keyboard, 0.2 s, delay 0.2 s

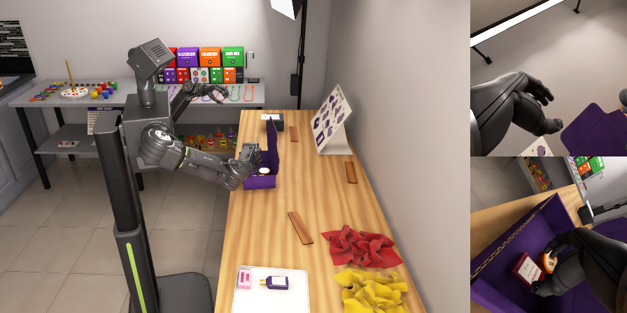R 76 970 1508, 28 96 2, -8 0 100, 49, tips 13 9 105, 20 70 105, 5 70 106, -8 34 53, -18 33 48. L -79 656 1663, 71 57 -41, -50 82 28, 32, tips 12 -18 104, 18 -61 105, 4 -62 105, -11 -62 102, -23 -64 91. Base. Camera 1037, -2 51 86, 100 3 0

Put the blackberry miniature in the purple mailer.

R> r7 s50 e2 z11 little 1 0 2
